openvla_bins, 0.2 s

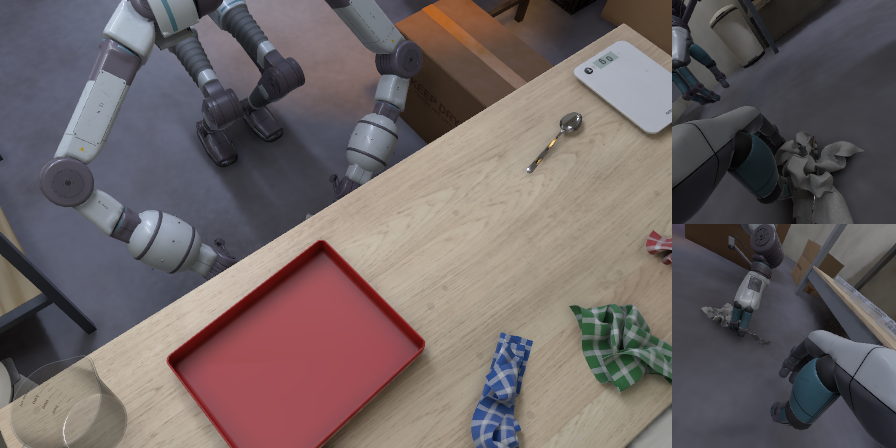R -207 191 1808, 1 50 87, 98 -16 9, 44, tips 21 26 153, 30 90 154, 6 90 154. L -57 55 2013, 0 50 86, 81 -51 29, 41, tips 21 -27 153, 30 -83 155, 6 -93 154. Base. Camera 1790, 0 -50 -87

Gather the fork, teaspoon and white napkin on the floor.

128 128 128 128 128 128 95 128 128 128 128 128 128 128 128 128 128 129 128 128 128 128 50 128 126 128 128 131 128 128 128 128 128 128 128
